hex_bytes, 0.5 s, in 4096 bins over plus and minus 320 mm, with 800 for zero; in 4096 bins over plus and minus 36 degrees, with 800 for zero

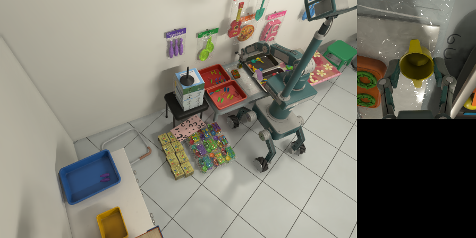R 659 1873 1850, -4 100 5, 81 0 58, 41. Base. Camera 2307, 2 84 54, 100 -2 0

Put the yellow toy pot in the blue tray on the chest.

8028007247FE7F8800810800800800
